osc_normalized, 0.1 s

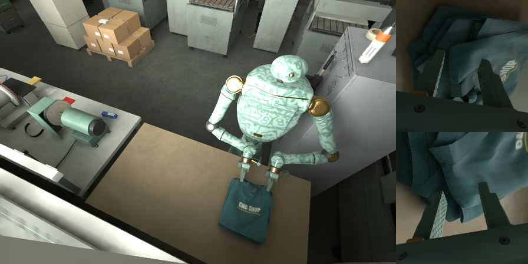R 407 -10 87, 70 9 -71, 70 10 71, 41. L 402 169 83, 70 2 -71, 71 -1 70, 43. Base. Camera 969 -126 1283, -55 -20 -81, -38 93 2

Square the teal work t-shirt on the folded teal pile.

[-0.002, 0.006, 0.000, 0.000, 0.000, 0.000, 0.20, 0.001, -0.006, 0.012, -0.004, 0.004, -0.003, 0.15, 0.000, 0.000, 0.000]
